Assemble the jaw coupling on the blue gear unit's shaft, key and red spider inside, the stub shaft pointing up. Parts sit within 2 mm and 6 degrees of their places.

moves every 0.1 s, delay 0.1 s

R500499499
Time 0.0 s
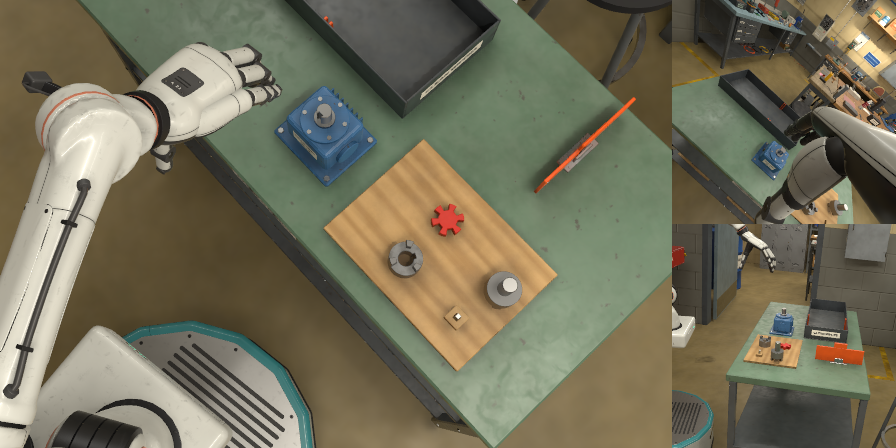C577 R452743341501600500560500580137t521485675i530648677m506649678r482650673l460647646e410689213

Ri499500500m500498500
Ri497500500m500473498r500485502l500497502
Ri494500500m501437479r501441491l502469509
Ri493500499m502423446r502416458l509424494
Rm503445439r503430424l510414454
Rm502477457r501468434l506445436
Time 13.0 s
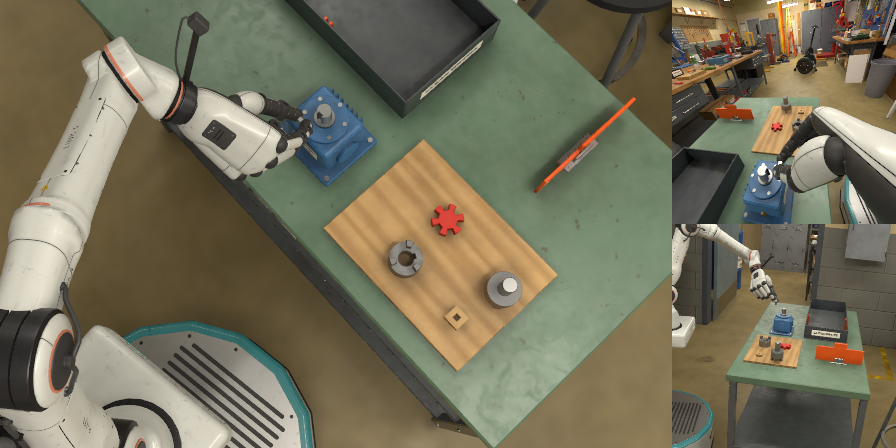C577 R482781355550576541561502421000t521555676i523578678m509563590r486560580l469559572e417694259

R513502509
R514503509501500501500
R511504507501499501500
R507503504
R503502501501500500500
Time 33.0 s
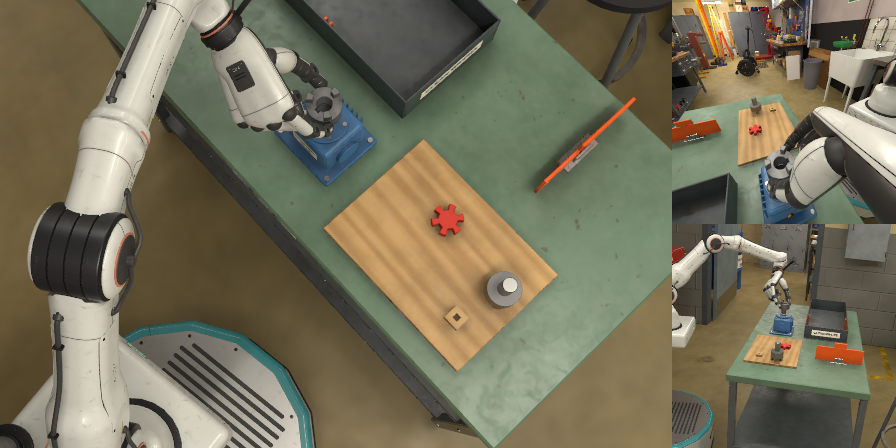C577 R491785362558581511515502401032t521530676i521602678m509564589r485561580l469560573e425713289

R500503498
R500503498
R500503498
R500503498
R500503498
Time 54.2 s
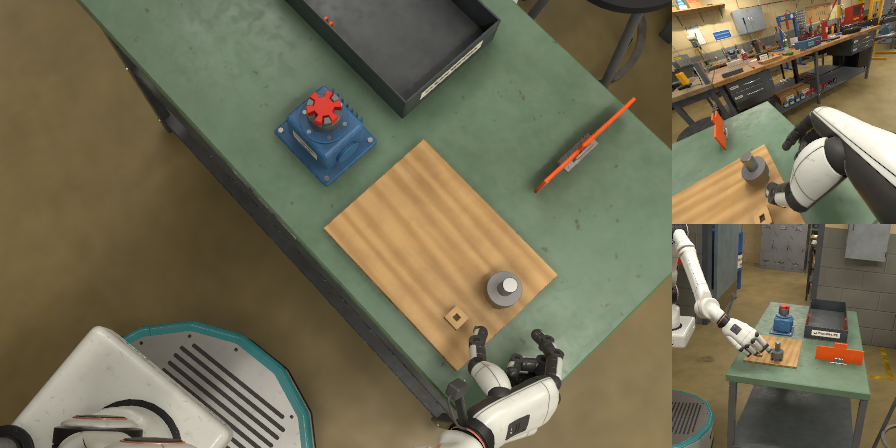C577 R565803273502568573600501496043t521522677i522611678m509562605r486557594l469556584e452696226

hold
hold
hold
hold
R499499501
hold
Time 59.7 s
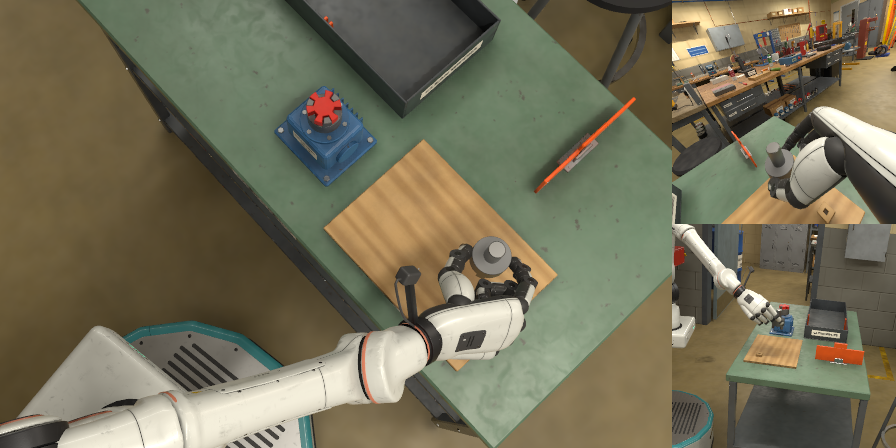C577 R551776301521567571596498473032t520531676i521603678m509564589r485561579l469560572e423688231

R459494528499505503500
R458498529499505503500
R459500528499506503500
R461500526499505502500
R462499525499505501500
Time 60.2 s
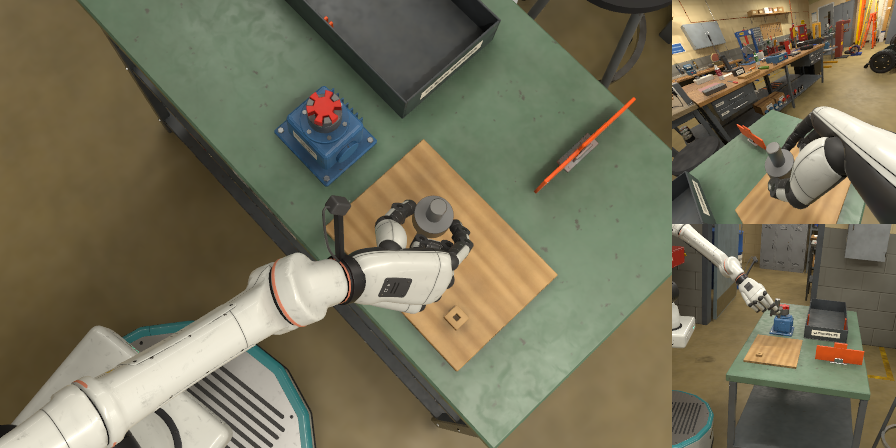C577 R530773315528569567592502461032t521531676i521603678m509564589r485561579l469560572e409688224

R462498525500505501500
R464497524500505500500
R464498524500505500500
R462498525501505500500
R462497526501505500500
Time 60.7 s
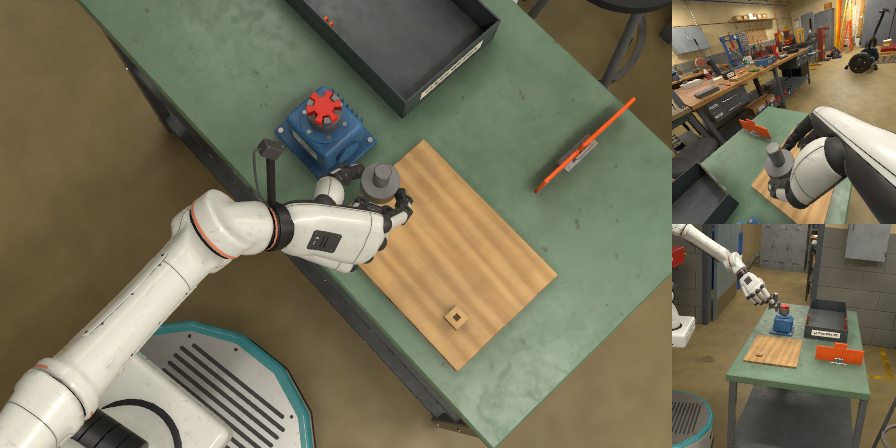C577 R510773328536569563586501449032t521531676i521603678m509564589r485561579l469560572e409688221

R461497527501506499500
R460498528500506499500
R462499528500504500500
R464500528501502501500
R471502524500501501500
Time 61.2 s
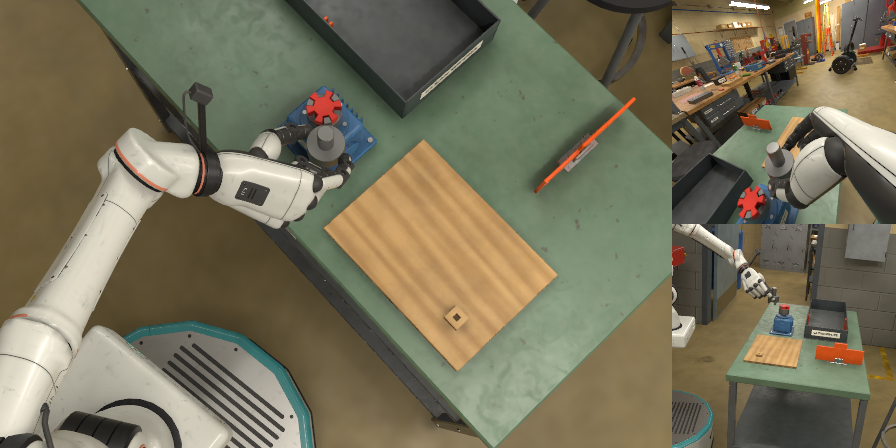C577 R490772343544567560580501440032t521531676i521603678m509564589r485561579l469560572e414688230

R479503519500500500500
R488503513
R496503507
R500501503
hold
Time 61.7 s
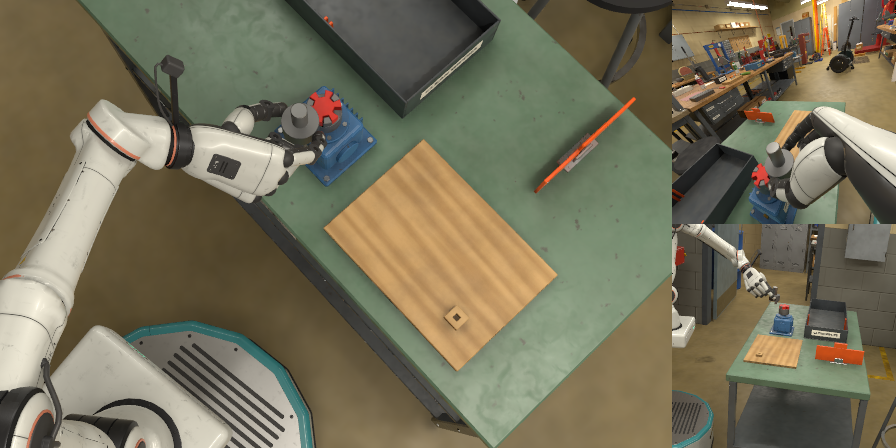C577 R482775351545567559579501439032t521531676i521603678m509564589r485561579l469560572e415689239

hold
hold
hold
hold
R501497497
hold
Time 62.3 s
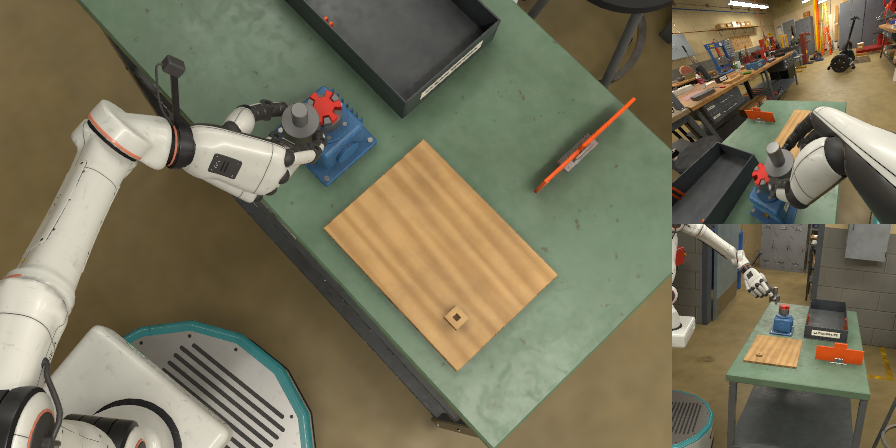C577 R482775351544567559579501439032t521531676i521603678m509564589r485561579l469560572e415689239

hold
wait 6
R503498502
R506498507
R510499512
R512499515501500499500
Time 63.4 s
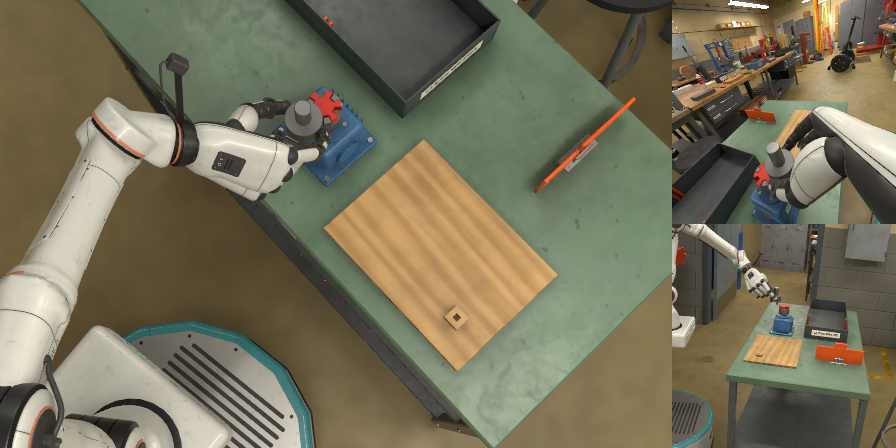C577 R484775353544567559579501439032t521531676i521603678m509564589r485561579l469560572e415689241

R512499516
R511499515501501499500
R509500510
R505501506
hold
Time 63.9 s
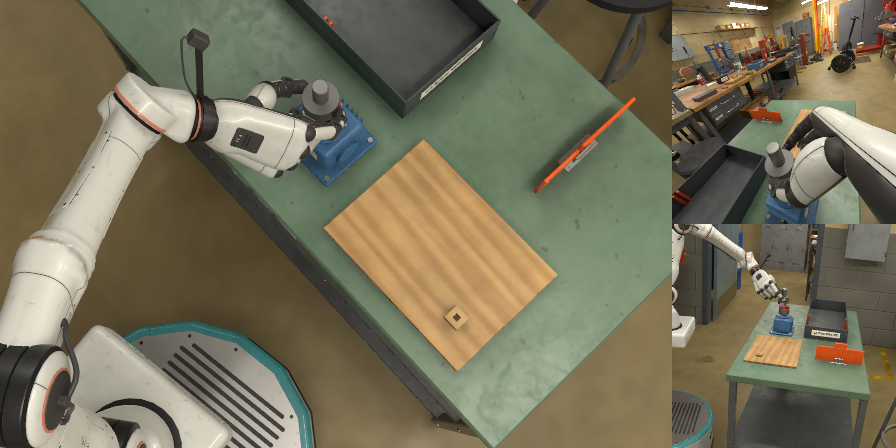C577 R490776361545567559579501438032t521531676i521603678m509564589r485561579l469560572e417691250

R500498499
hold
hold
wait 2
R500499498
R500501498
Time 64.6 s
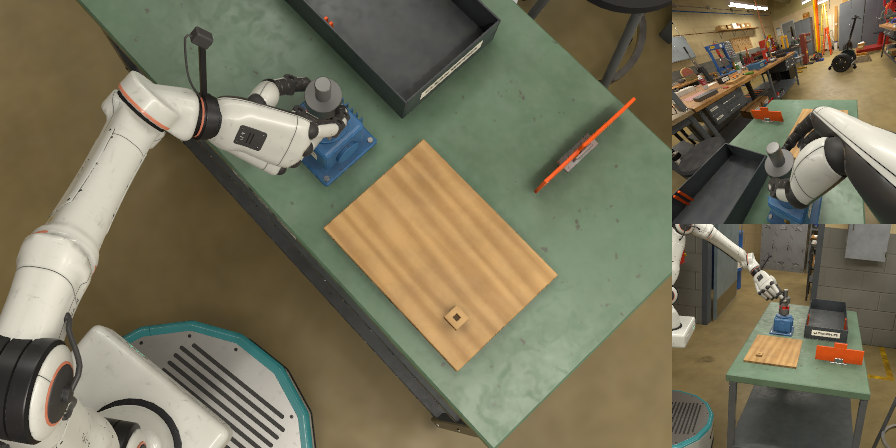C577 R490777362546566559579501438032t521531676i521603678m509564589r485561579l469560572e418691251

R499503498
R499502498
R500502498
R500502498
R500502498
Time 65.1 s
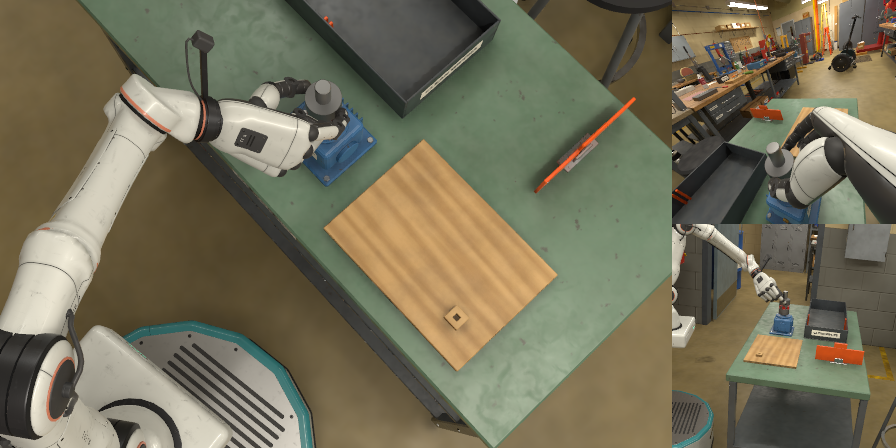C577 R491780362546566559579501438032t521531676i521603678m509564589r485561579l469560572e418692253

R499502498
R499502498
R499501498
R500501498t503526494i504473493
R500501499
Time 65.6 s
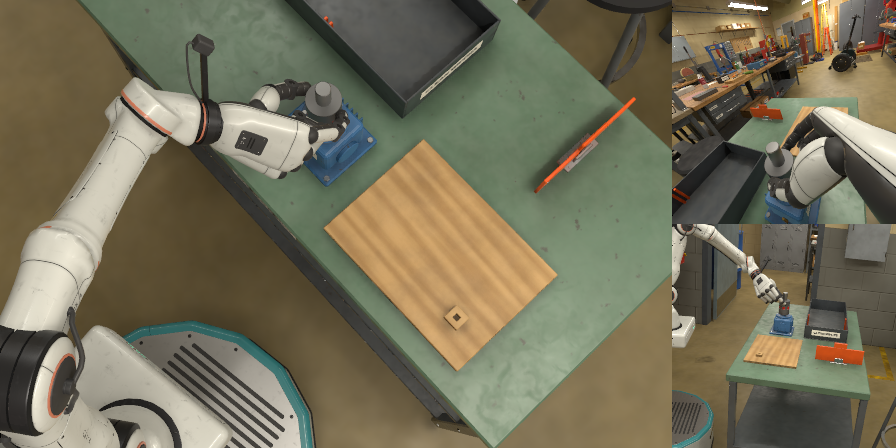C577 R490781362546566560579501439032t522531676i521603678m509564589r485561579l469560572e418692253

hold
hold
Rt500514498i501486498
R500500499t499500500i499500500
Rt500499500i500501500
Rt500499500i500501500
Rt500498500i500501500
Ri500501500
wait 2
R498498496t500498500i500502500
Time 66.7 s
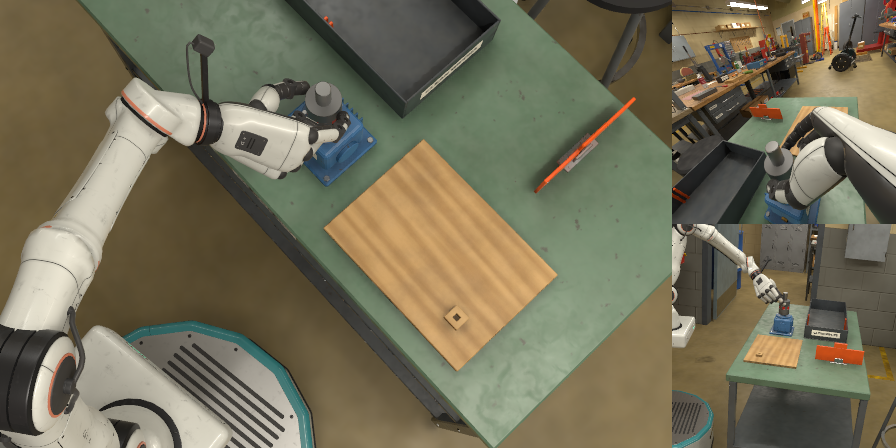C577 R490782362546566559579501438037t521528677i521607678m509564589r485561579l469560572e418692254

R495497492t500491500i500508500m500498507r500498506l501497504
R491496487t500490500i500508500m500497510r501498505l500498504
R487496481t500493500m500498512r501497510l500498506
R482493475m500500509l500499503
R479491472r499500505l502497505
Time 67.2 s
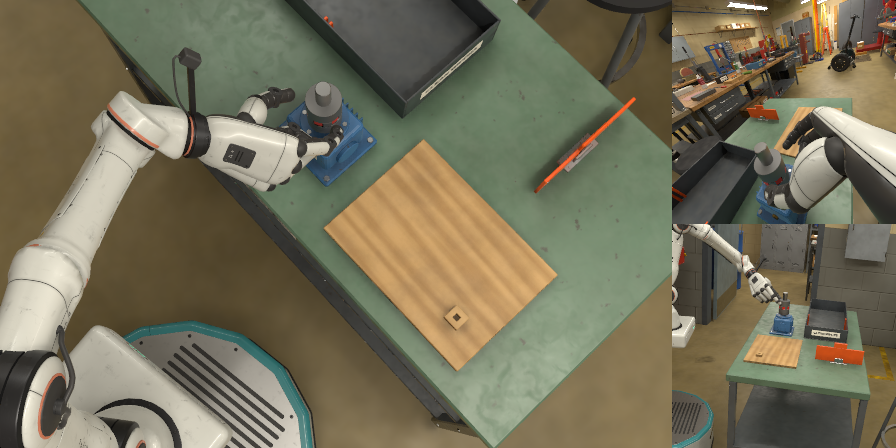C577 R485780356546566560579501439049t522518677i521615678m509561600r486558588l469557578e416690248

R479489472m499500503r499500503l502498504
R480489472r500500503l501499504
R484490477m500500501
R488492483r500500502l500500502
R492495489
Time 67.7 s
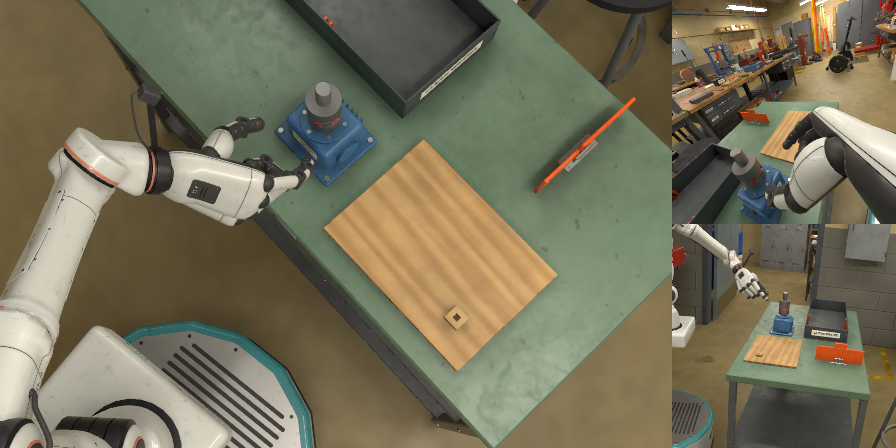C577 R475775342546566560579501439049t521518677i521615678m509562605r486557593l470555583e414688232

R495497493
Rl500501501
hold
hold
hold
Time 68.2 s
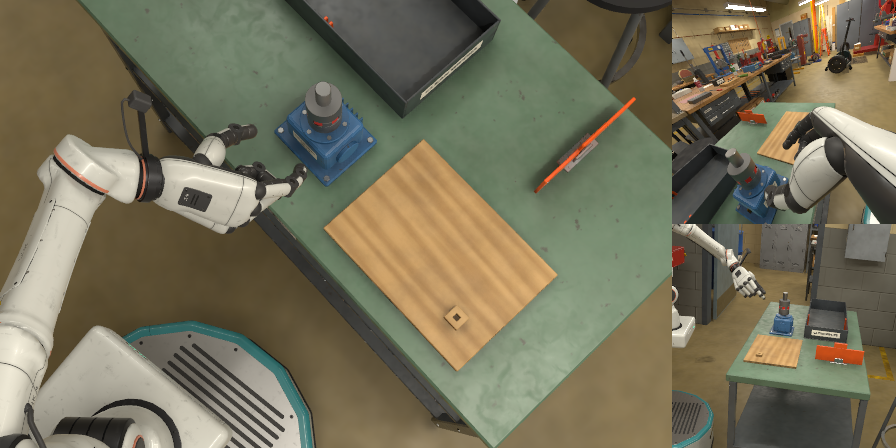C577 R473774339546566560579501438049t521518677i521615678m509562605r486557594l469556585e414688228

hold
hold
hold
R500499499
hold
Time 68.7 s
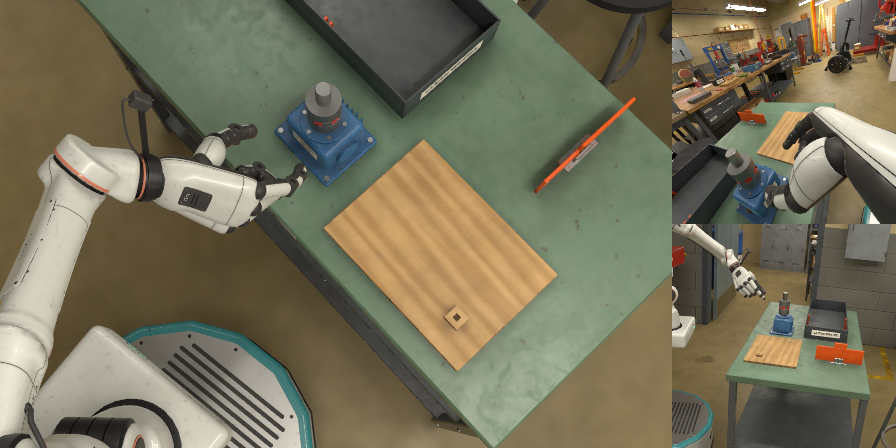C577 R473774339546566559579501438049t521518677i521615678m509562605r486557594l469556585e414688228

hold
hold
hold
hold
hold
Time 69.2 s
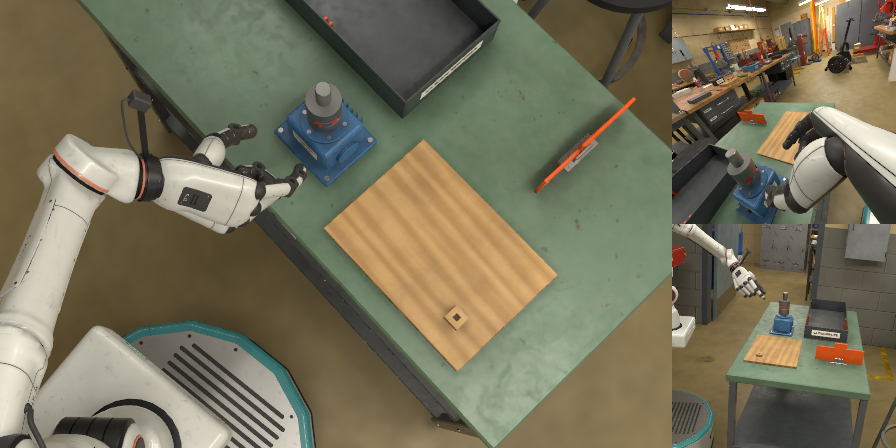C577 R473774339545566560579501438049t521518677i521615678m509562605r486557594l469556585e414688228

done
